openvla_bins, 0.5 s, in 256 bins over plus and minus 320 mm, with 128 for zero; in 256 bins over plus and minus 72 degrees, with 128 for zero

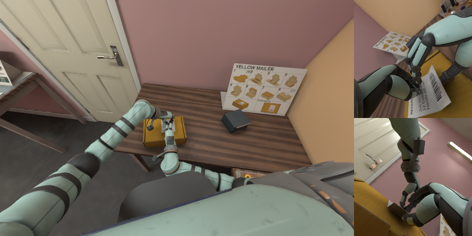R -47 58 635, -10 -33 94, 7 -94 -33, 28, tips 12 16 104, 18 57 106, 3 57 105. L -44 29 678, 9 54 83, -92 38 -15, 1, tips 13 -34 104, 18 -47 106, 3 -47 105. Base. Head -14 52. Camera 1454, 1 -58 -81

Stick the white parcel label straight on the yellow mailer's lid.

129 130 124 128 128 128 77 128 129 128 128 128 128 128 128 128 128 128 128 128 128 128 29 128 129 128 128 128 128 128 128 128 128 128 128 128 128
